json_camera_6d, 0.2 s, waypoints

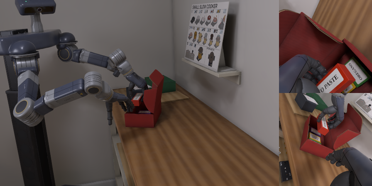R -91 98 1254, 16 90 41, 53 -43 73, 96, tips 15 -12 123, 21 105 124, 4 106 125, -13 107 122, -28 104 102. L -9 27 1490, -3 86 50, -97 -15 20, 35, tips 15 -21 124, 21 -72 125, 4 -71 125, -13 -70 122, -27 -68 109. Base. Camera 1421, -6 -96 -28
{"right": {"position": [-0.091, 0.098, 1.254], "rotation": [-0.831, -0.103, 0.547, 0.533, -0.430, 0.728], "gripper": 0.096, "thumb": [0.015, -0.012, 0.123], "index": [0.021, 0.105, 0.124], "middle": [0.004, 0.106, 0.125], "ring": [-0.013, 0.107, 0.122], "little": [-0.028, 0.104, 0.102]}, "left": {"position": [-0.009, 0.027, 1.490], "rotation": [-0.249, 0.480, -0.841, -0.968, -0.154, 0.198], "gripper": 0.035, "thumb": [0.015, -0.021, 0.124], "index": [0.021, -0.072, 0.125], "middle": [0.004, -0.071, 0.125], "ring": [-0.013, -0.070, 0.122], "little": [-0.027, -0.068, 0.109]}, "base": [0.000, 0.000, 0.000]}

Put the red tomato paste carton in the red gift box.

{"right": {"position": [-0.091, 0.098, 1.254], "rotation": [-0.831, -0.103, 0.547, 0.533, -0.430, 0.728], "gripper": 0.095, "thumb": [0.015, -0.011, 0.123], "index": [0.021, 0.106, 0.124], "middle": [0.004, 0.107, 0.125], "ring": [-0.013, 0.107, 0.122], "little": [-0.028, 0.103, 0.102]}, "left": {"position": [0.002, 0.081, 1.499], "rotation": [-0.251, 0.481, -0.840, -0.967, -0.153, 0.202], "gripper": 0.022, "thumb": [0.014, -0.033, 0.122], "index": [0.021, -0.068, 0.124], "middle": [0.004, -0.067, 0.124], "ring": [-0.013, -0.068, 0.122], "little": [-0.027, -0.069, 0.109]}, "base": [0.000, 0.000, 0.000]}
